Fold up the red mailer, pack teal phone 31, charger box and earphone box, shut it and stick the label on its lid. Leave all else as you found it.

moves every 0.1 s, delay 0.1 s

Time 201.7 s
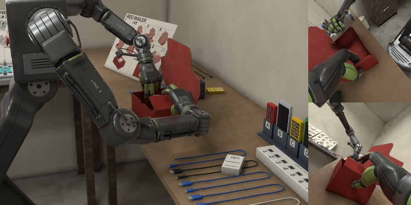C520 R514647634471554579481416551076t514503625i523594626m506593625r490541563l478540557e477628542 L493658684499600500466499594003t516463623i523444623m506445621r490457556l478458551e430573737

R498502502499500499500
R497503503493500497500
R497504504487500495500
R497504505485500495500t501503500i500499500m500498500e510489490
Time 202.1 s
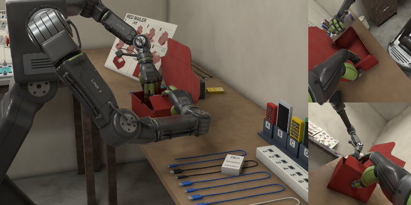C520 R514648634472557577480418553076t514503625i523594626m506593625r490541563l478540557e477627541 L493658684499600500466500594003t516462623i523444623m506445621r490457556l478458551e430573737

R498503504485500495500
R498503502486500494500
R499503501486500495500t500502500i500499500m500498500
R499503501487500495500t500502500i500498500
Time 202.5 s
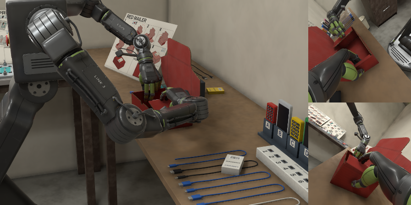C520 R513651635478576561473435572072t515505625i523593626m506591625r490541563l478540557e481623537 L493658684499600500466500594003t516462623i523444623m506445622r490457556l478458551e430573737

R499502501487500495500
R499502500488500496500t500502500i500498500m500498500
R499502500490500496500
R499502499491500496500t500502500m500498500
